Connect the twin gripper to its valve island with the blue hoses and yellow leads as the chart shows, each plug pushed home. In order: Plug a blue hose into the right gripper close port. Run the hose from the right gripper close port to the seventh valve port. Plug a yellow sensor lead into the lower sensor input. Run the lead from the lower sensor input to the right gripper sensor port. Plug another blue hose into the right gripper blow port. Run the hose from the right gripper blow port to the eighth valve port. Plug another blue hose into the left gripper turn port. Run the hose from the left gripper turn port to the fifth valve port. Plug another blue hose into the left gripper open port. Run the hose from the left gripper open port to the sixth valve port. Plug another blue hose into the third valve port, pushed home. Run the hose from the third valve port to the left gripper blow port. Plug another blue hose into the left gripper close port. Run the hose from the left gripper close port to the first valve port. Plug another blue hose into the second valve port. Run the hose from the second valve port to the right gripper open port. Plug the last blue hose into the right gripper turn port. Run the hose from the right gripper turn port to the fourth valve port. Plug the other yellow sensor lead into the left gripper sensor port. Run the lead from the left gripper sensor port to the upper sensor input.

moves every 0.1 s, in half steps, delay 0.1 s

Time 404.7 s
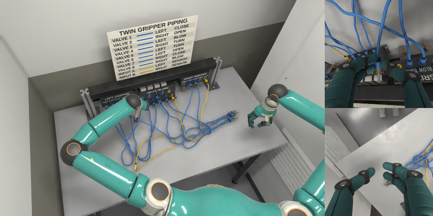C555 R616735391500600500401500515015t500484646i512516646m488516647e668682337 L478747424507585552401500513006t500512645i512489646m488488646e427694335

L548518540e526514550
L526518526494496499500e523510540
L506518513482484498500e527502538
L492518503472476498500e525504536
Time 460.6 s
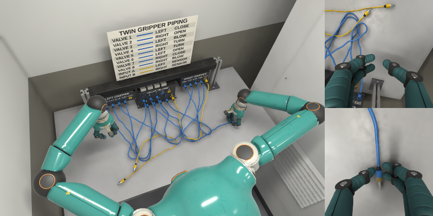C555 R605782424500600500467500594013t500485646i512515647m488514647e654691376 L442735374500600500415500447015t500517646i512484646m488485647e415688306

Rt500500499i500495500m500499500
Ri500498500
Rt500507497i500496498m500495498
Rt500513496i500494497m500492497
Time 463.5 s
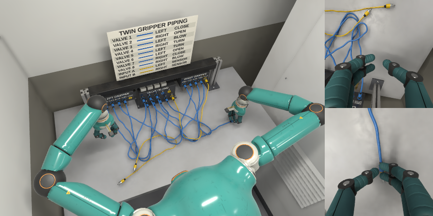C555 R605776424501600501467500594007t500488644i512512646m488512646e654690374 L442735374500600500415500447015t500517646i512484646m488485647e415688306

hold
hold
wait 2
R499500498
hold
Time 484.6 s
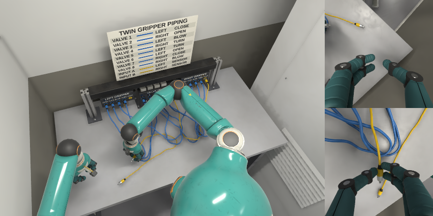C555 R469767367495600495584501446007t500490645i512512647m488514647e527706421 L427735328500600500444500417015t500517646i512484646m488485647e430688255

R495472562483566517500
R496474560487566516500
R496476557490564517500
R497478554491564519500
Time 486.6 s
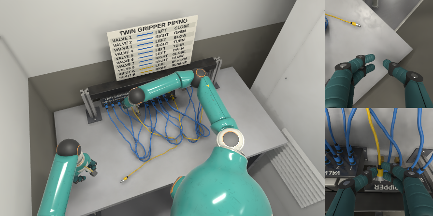C555 R462748428477586546411501454006t500490645i512512647m488514647e545700430 L427735328500600500444500417015t500517646i512484646m488485647e430688255

R503514500462510485500
R504516502458512483500
R503516505456512482500
R502512503457512481500
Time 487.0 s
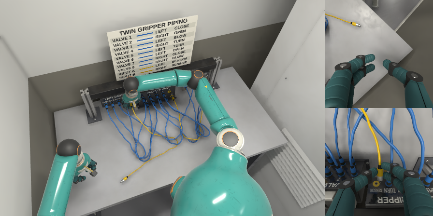C555 R463752428491597521408500462006t500490645i512512647m488514647e543702429 L427735328500600500444500417015t500517646i512484646m488485647e430688255

R501506502472508488500
hold
hold
hold
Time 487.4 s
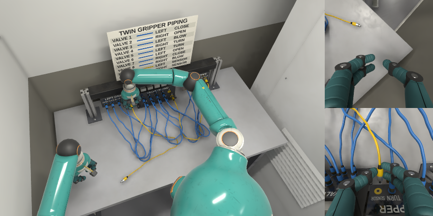C555 R464753428498600504406500466006t500490645i512512647m488514647e539704428 L427735328500600500444500417015t500517646i512484646m488485647e430688255

R500502500
hold
R501502502
hold
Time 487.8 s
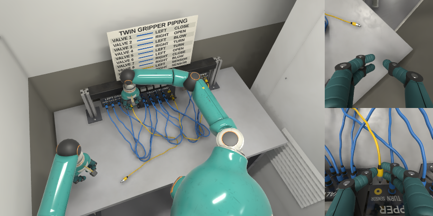C555 R464753428498600505406500466006t500490645i512512647m488514647e539704428 L427735328500600500444500417015t500517646i512484646m488485647e430688255

hold
hold
R499500513496496508500
R499498523493490515500
R501498529491488519500
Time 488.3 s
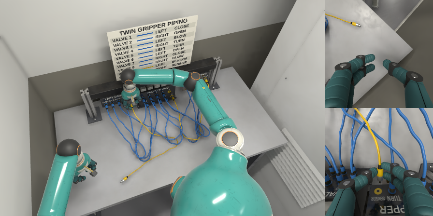C555 R464753429496600503406498465006t500490645i512512647m488514647e541705429 L427735328500600500444500417015t500517646i512484646m488485647e430688255

R501498526490488517500
R499500520
R496504512500498503500
R494506509
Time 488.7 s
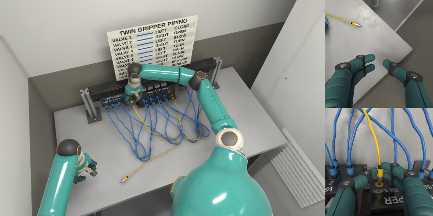C555 R464753434486599497410486459006t500490645i512512647m488514647e546706431 L427735328500600500444500417015t500517646i512484646m488485647e430688255

R497504510
R497502510
R497502510
R497502510
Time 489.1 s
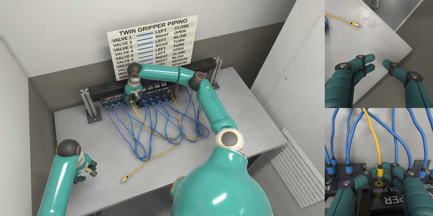C555 R463754435485599497410486458006t500490645i512512647m488514647e545707431 L427735328499600500444500417015t500517646i512484646m488485647e430688255

hold
hold
R501500502
R504498492
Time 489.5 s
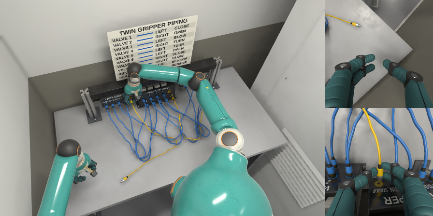C555 R463754435485599497410486458006t500490645i512512647m488514647e545707431 L427735328500600500444500417015t500517646i512484646m488485647e430688255

R507498483
R508498477
R506500484
hold
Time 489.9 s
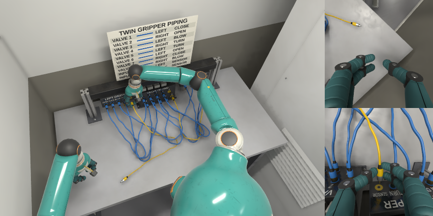C555 R464754432485599498410485458006t500490645i512512647m488514647e548707432 L427735328500600500444500417015t500517646i512484646m488485647e430688255

hold
hold
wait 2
R499498498
R499496498
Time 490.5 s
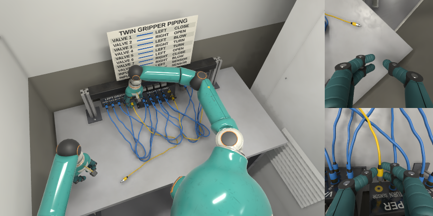C555 R464754431485599497410486458006t500490645i512512647m488514647e547707432 L427735328500600500444500417015t500517646i512484646m488485647e430688255

hold
hold
hold
R498496511497494500500
R497492520494490499500
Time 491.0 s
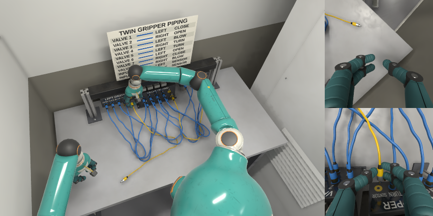C555 R464753431485599497410486458006t500490645i512512647m488514647e547707431 L427735328500600500444500417015t500517646i512484646m488485647e430688255

R496496518497492500500e490494497
R496502512e496494498
R497504510
R497506510500500500500
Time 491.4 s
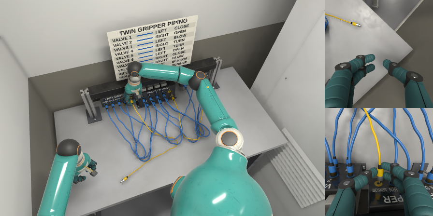C555 R463753435486599495412485454006t500490645i512512647m488514647e546706431 L427735328500600500444500417015t500517646i512484646m488485647e430688255

R497506510
R497502510
hold
hold
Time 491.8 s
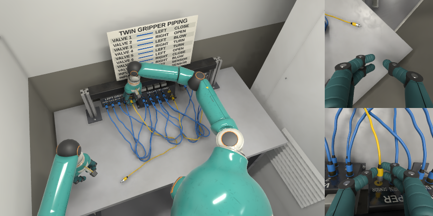C555 R463753435486599494413485454006t500490645i512513647m488514647e545706431 L427735328499600500444500417015t500517646i512484646m488485647e430688255

R501500502
R506498491
R509500481
R508500477
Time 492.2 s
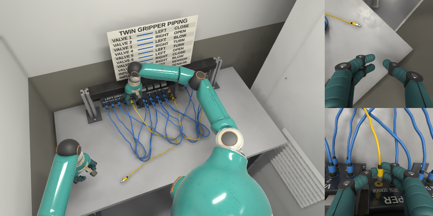C555 R464753434486599495413485454006t500490645i512512647m488514647e547706431 L427735328500600500444500417015t500517646i512484646m488485647e430688255

R506500484
hold
hold
hold
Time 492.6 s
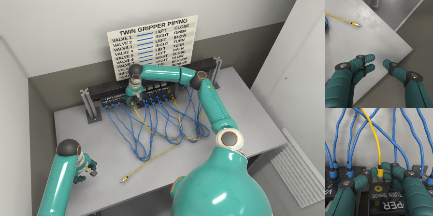C555 R465753431486599495412485454006t500490645i512512647m488514647e548706431 L427735328500600500444500417015t500517646i512484646m488485647e430688255

R496498508499510498500
R492498516498520497500
R493500517498516497500
R496504512
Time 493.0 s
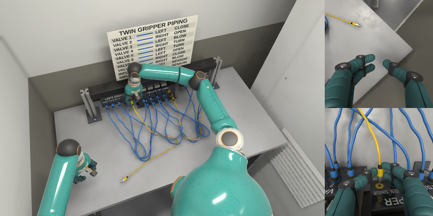C555 R464753434487599495408486463006t500490645i512512647m488514647e545706431 L427735328500600500444500417015t500517646i512484646m488485647e430688255

R497506510500500500500
R497506510
R497502507
R497502507
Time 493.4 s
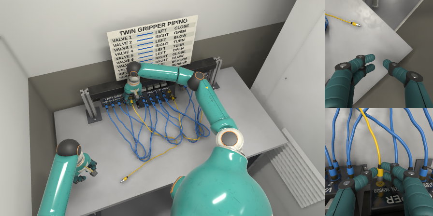C555 R463754436487599494408486463006t500490645i512512647m488514647e545707431 L427735328500600500444500417015t500517646i512484646m488485647e430688255

hold
Rt500504498i500496498m500494498
R501500502t500499502i500499500m500499501
Rt500497502i500501500m500501501
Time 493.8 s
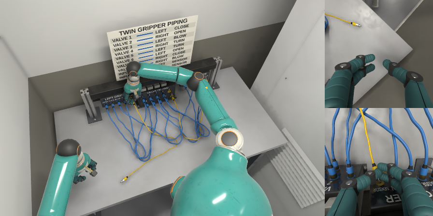C555 R463754436487599495408486463000t500498642i512505645m488507645e544707430 L427735328500600500444500417015t500517646i512484646m488485647e430688255

hold
Rt500499501i500499500m500499500
hold
R500498500t500498501i500499500m500499500
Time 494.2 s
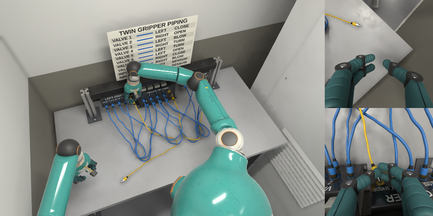C555 R463754436487599495408486463000t500497643i512506645m488508645e544707430 L427735328500600500444500417015t500517646i512484646m488485647e430688255

R500494500t500494502i500502501m500501501
R503492500t500484502i500512501m500511501
R508494497t500481502i500515501m500513501
R507498495m500511501
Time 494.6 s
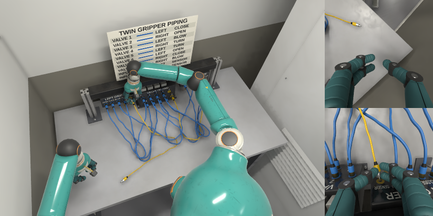C555 R463753436487599495408486463008t500487645i512512646m488513646e545706430 L427735328500600500444500417015t500517646i512484646m488485647e430688255

Rt500494500i500506500
Rm500502500
hold
hold
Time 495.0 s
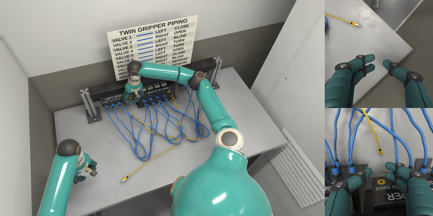C555 R464753436487599495408486463026t500478645i512521646m488521647e545706431 L427735328500600500444500417015t500517646i512484646m488485647e430688255

R514496478493488500500t500502500i500498500m500497500
R524496458487476502500t500504500i500496500m500495500
R520500466484472502500t500504500i500496500m500495500
R509508481486474500500t500504500i500496500m500496500
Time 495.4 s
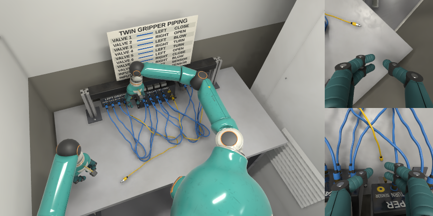C555 R467752430487598487413483454020t500480645i512518646m488518647e548707432 L427735328500600500444500417015t500517646i512484646m488485647e430688255

R502512486486476500500t500501500i500499500m500499500
R502512486486476500500t500504499i500497499m500496499
R504512488486476500500t500502500i500498500m500499500e493506497
R502510489488478501500t500504499i500497499m500496499
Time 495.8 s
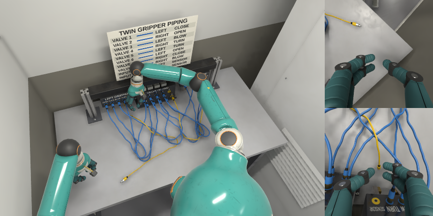C555 R468755427491596475423477440014t500484645i512515646m488514646e548709432 L427735328500600500444500417015t500517646i512484646m488485647e430688255

R501504494493488500500t500500501i500499501m500500501
R502502499497496500500t500503499i500498499m500497499
Rt500499500i500501500m500501500
Rt500499500i500500501
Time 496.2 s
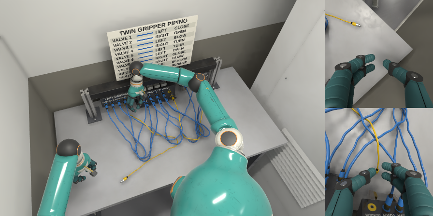C555 R469755426493595470428474435009t500486645i512513646m488512646e547710431 L427735328500600500444500417015t500517646i512484646m488485647e430688255

R499504498i500501501
R498520494499498498500t500499501
R496538488495496496500
R495546486495496496500
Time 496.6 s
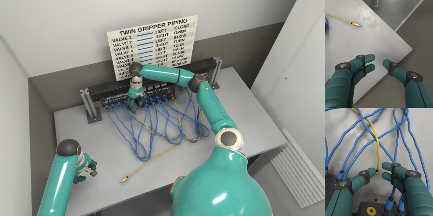C555 R468758425494595469429474435012t500485645i512514647m488513646e546711431 L427735328500600500444500417015t500517646i512484646m488485647e430688255

R495546486495496496500t500498500i500502500m500502500
R496538488m500503500
R496532488
R499526491m500503501
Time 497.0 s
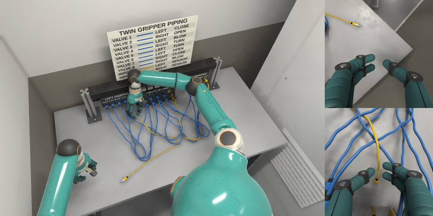C555 R467768422496594466430473434016t500483645i512516647m488515646e544717431 L427735328500600500444500417015t500517646i512484646m488485647e430688255

R500524493
R500518493
R499510496
R500506497
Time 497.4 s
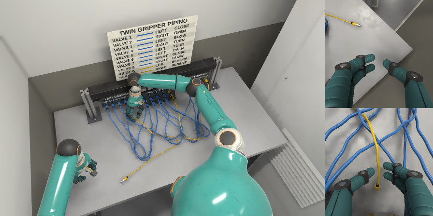C555 R467771420496594466430473434017t500483645i512516647m488517647e544718431 L427735328500600500444500417015t500517646i512484646m488485647e430688255

hold
Ri500499500m500500499
Rt500504500i500495500m500495500
Rt500505500
Rt500505500i500494500m500495500
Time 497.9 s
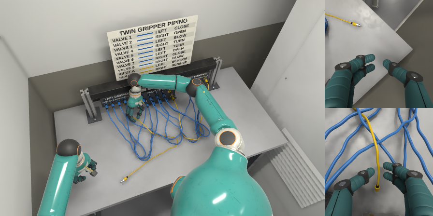C555 R467772420496594466430473434013t500484645i512515647m488515647e544719431 L427735328500600500444500417015t500517646i512484646m488485647e430688255

Rt500505500i500494500m500494500
Rt500505500i500494500m500494500
Rt500505500i500494500m500495500
Rt500505500i500494500m500494500
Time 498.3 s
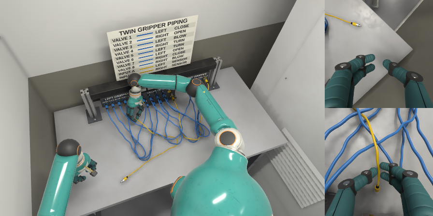C555 R467772420496594466430473434002t500490646i512509647m488509647e544719431 L427735328500600500444500417015t500517646i512484646m488485647e430688255

Rt500506499i500493499m500493499
Rt500502499i500492499m500492499
Rt500507497i500492497m500494497
Rt500516492i500486493m500488494
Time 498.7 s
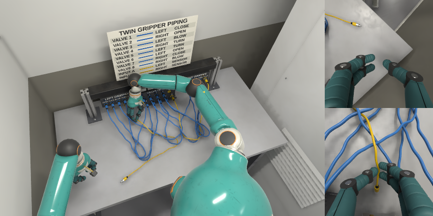C555 R467772420496594466430473434000t500490647i512507649m488507648e544718431 L427735328500600500444500417015t500517646i512484646m488485647e430688255

Rt500524488i500481490m500483491
Rt500526486i500480489m500481490
hold
hold
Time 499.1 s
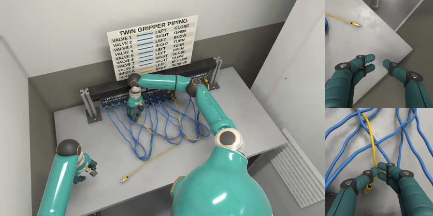C555 R467772420496594466430474434000t500492646i512505648m488504647e544718431 L427735328500600500444500417015t500517646i512484646m488485647e430688255

hold
R500494503502502499500t500523487
R500484507
R503472510504502499500
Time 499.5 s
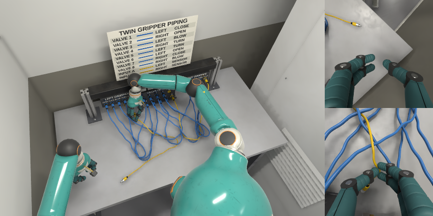C555 R467771420497594466429474434000t500492646i512505648m488504647e544718431 L427735328500600500444500417015t500517646i512484646m488485647e430688255

R504462512506502501500
R506454508508500501500
R508452501513498501500e510464503
R510448490517494500500
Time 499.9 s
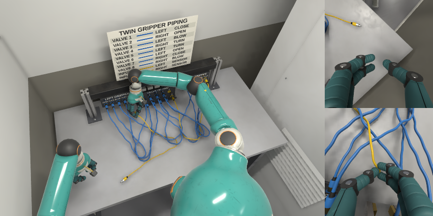C555 R468764422496595471429476434000t500492646i512505647m488504647e545714431 L427735328500600500444500417015t500517646i512484646m488485647e430688255

R513448484521488502500
R516454474524480503500
R518458467524474503500
R520466459521464505500
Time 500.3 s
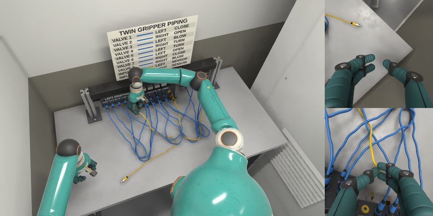C555 R471753419496599485435486425000t500492646i512504647m488504647e548707432 L427735328500600500444500417015t500517646i512484646m488485647e430688255

R524472454520456508500
R527480451516448508500
R529488448510442507500
R532498445507436507500e523492505
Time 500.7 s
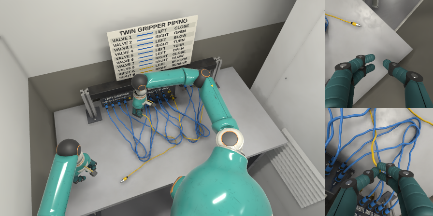C555 R477746409492600500468497405000t500492646i512504647m488504646e552703432 L427735328500600500444500417015t500517646i512484646m488485647e430688255

R533504442505432507500
R533510440502430506500
R535514438501430504500
R536522437498430501500
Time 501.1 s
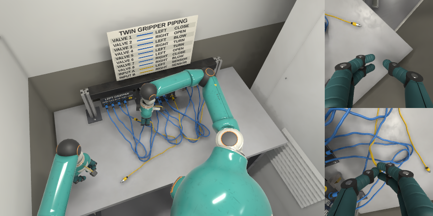C555 R484748396487599498519501402000t500492646i512504647m488504646e556703433 L427735328500600500444500417015t500517646i512484646m488485647e430688255

R535524436497430500500
R534530434497430500500e492514499
R536534433499428498500e486512498
R536538430499428496500
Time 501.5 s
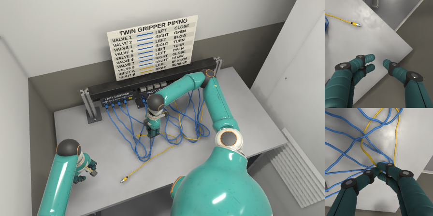C555 R491753381489599492566501425000t500493646i512504647m488504646e555706433 L427735328500600500444500417015t500517646i512484646m488485647e430688255

R536542430502428496500
R534542434505432497500
R529542438505436497500
R527540444508444497500
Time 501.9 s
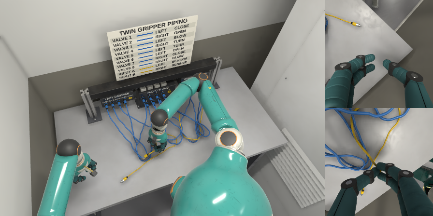C555 R498761368496599491593500462000t500493646i512504647m488504646e548711432 L427735328500600500444500417015t500517646i512484646m488485647e430688255

R521538453509452499500
R516536467509462499500
R511536477509472499500
R505538494507480500500
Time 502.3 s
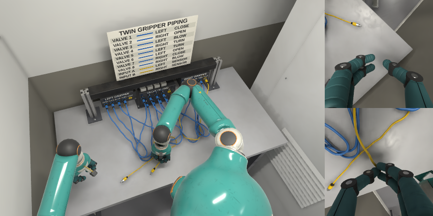C555 R503770358500600496600500499000t500493646i512504647m488504646e537717427 L427735328500600500444500417015t500517646i512484646m488485647e430688255

R502538506506488501500
R499534516503494500500
R497532520
R497524520
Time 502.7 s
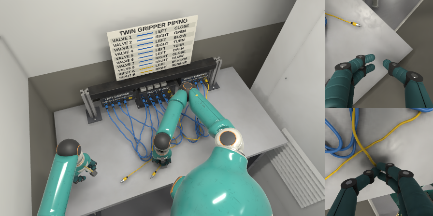C555 R504778359500600501600500509000t500493646i512504647m488504646e535721426 L427735328500600500444500417015t500517646i512484646m488485647e430688255

R499516516498502501500i500483491
R499508508
hold
hold
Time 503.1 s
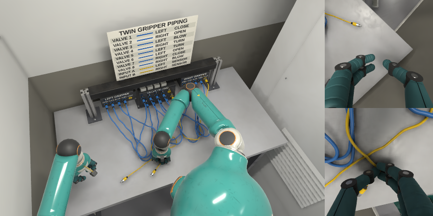C555 R503782362500600500600500509000t500493646i512503647m488504646e539723428 L427735328500600500444500417015t500517646i512484646m488485647e430688255

hold
hold
hold
hold
